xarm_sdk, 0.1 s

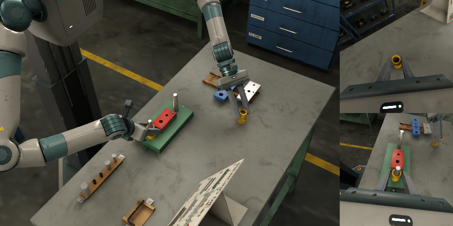R 448 -81 76, 3 69 -72, 100 -4 0, 42. L 708 197 47, 59 -37 -72, -54 -84 0, 32. Base. Camera 1090 -808 1214, -40 54 -74, 84 55 -6
right.set_servo_cartesian([447.8, -80.7, 76.2, 179.8, -43.6, 87.5])
right.set_gripper_position(279)
left.set_servo_cartesian([708.5, 196.6, 47.1, -179.8, -44.0, -32.7])
left.set_gripper_position(214)
base.move(0.0, 0.0, 0.0)

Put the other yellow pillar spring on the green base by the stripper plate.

right.set_servo_cartesian([447.8, -80.8, 76.1, 179.8, -43.6, 87.6])
left.set_servo_cartesian([708.3, 196.5, 47.1, -179.7, -44.0, -32.7])
left.set_gripper_position(139)
base.move(0.0, 0.1, 0.0)
